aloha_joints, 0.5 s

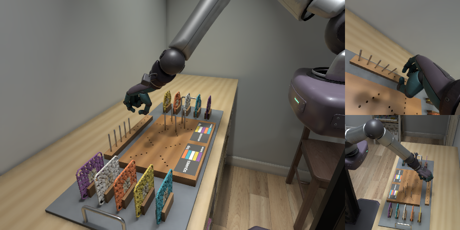R joints 29 60 37 103 45 -31 -64, 622 -2 107, 9 -1 -100, 99 -11 9, 5, tips 17 32 106, 18 62 108, 6 43 73, -10 41 64, -22 40 56. Torso joints 805. Base. Camera 277 588 421, 30 -85 -43, -94 -34 0
[0.508, 1.040, 0.644, 1.790, 0.785, -0.533, -1.123, 0.06, 0.017, 0.032, 0.106, 0.018, 0.062, 0.108, 0.006, 0.043, 0.073, -0.010, 0.041, 0.064, -0.022, 0.040, 0.056, 0.805, 0.000, 0.000, 0.000]

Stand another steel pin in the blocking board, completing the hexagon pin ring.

[0.471, 1.163, 0.635, 1.649, 0.731, -0.461, -1.205, 0.06, 0.017, 0.032, 0.106, 0.018, 0.062, 0.108, 0.006, 0.043, 0.074, -0.010, 0.041, 0.066, -0.022, 0.040, 0.059, 0.806, 0.000, 0.000, 0.000]
